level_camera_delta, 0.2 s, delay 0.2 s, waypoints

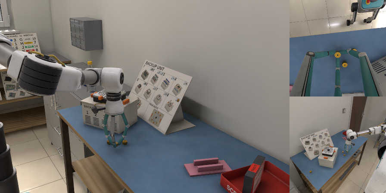R -122 609 1075, 0 100 0, 5 0 100, 15, tips 0 -14 198, 12 6 199, -12 7 199. Base. Camera 1463, 0 35 94, 100 -1 0

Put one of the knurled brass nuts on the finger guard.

R500494500500499500485t500512496i482491493m519489492 B500500500
